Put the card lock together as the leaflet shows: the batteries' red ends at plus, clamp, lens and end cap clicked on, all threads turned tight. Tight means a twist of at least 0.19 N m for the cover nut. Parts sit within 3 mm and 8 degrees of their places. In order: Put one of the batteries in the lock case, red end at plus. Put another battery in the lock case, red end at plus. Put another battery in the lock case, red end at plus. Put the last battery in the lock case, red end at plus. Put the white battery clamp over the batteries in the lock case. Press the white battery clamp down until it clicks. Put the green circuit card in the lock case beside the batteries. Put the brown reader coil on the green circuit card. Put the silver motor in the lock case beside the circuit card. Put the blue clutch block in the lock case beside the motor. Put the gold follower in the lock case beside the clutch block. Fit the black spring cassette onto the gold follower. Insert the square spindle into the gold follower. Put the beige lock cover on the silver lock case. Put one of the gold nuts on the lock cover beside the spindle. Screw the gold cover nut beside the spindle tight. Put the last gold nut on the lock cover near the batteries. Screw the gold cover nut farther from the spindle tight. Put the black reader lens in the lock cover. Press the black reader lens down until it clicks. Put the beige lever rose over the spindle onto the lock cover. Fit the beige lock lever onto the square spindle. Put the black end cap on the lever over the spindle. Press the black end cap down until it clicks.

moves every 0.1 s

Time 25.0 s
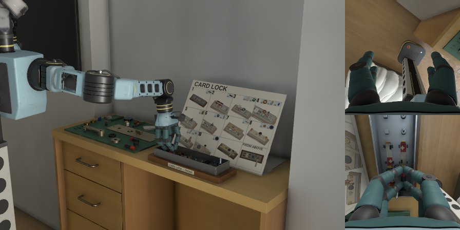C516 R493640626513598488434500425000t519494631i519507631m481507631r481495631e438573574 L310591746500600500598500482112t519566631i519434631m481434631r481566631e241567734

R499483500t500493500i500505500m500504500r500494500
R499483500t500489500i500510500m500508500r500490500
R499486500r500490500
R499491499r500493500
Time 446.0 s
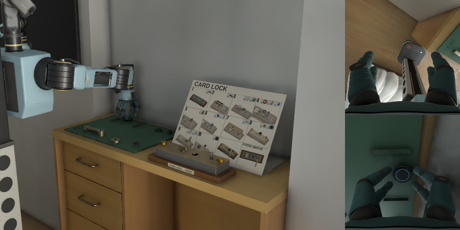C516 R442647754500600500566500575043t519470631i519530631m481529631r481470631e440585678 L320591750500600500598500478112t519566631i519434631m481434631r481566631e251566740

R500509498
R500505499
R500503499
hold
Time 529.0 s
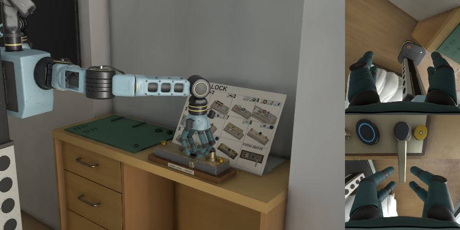C516 R516628583500600500575500434031t519477631i519524631m481523631r481477631e440569572 L321591749500600500598500478112t519566631i519434631m481434631r481566631e251566740

hold
hold
R499498500
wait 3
R490487503t500490500i500509500m500510500r500490500
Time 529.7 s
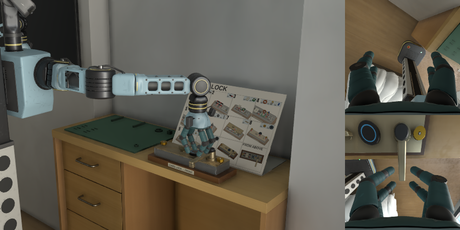C516 R516627583500600500575500434031t519477631i519524631m481523631r481477631e440569572 L321591749500600500598500478112t519566631i519434631m481434631r481566631e251566740

R480475507
R465460511r500491500
R455452515
R453452515i500502500
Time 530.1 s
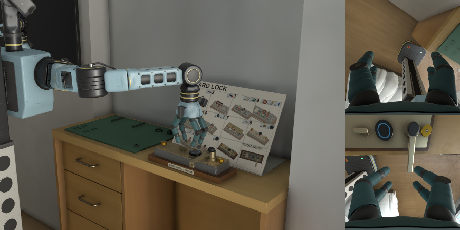C516 R507617586501600500575499434049t519467631i519532631m481532631r481468631e433566567 L321591749500600500598500478112t519566631i519434631m481434631r481566631e251566740

R457458514
R468470510
R478480507e489500495
R488489504
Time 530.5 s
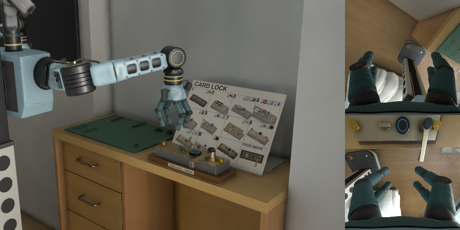C516 R496605590501600500575499434050t519467631i519532631m481532630r481467631e425564563 L320591749500600500598500478112t519566631i519434631m481434631r481566631e251566740

R494495502
hold
hold
hold
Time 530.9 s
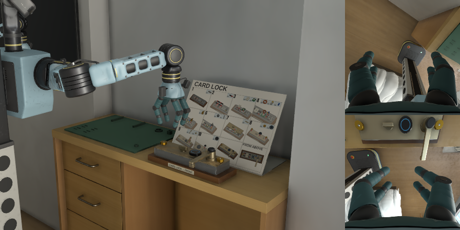C516 R494604590500600500575500434050t519467631i519533631m481532630r481467631e425564563 L321591749500600500598500478112t519566631i519434631m481434631r481566631e251566740

hold
hold
hold
hold
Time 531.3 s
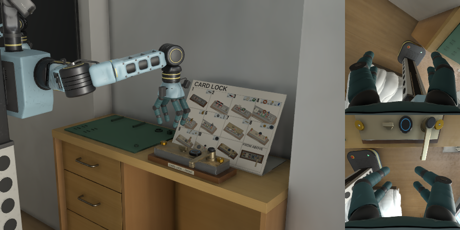C516 R494604590500600500575500434050t519467631i519533631m481532630r481467631e425564563 L321591749500600500598500478112t519566631i519434631m481434631r481566631e251566740

hold
hold
hold
hold
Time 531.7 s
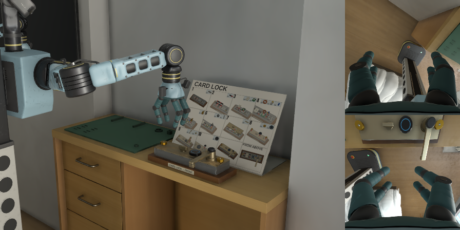C516 R494604590500600500575500434050t519467631i519533631m481532630r481467631e425564563 L321591749500600500598500478112t519566631i519434631m481434631r481566631e251566740

done
